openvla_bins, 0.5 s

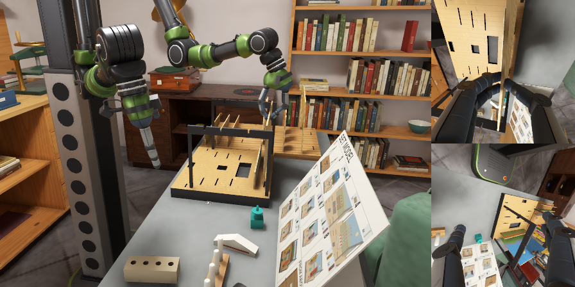R -151 -16 781, 11 56 82, -18 -80 57, 126, tips 0 -75 146, 12 74 147, -12 74 147. L 177 -93 1053, -18 95 27, 96 23 -16, 0, tips 0 8 144, 12 -7 146, -12 -7 146. Base. Camera 529, 0 -93 -38

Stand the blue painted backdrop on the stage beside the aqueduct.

128 128 128 128 128 128 255 128 128 128 128 128 128 128 128 128 128 130 128 128 128 128 0 128 128 128 128 128 128 128 128 128 128 128 128
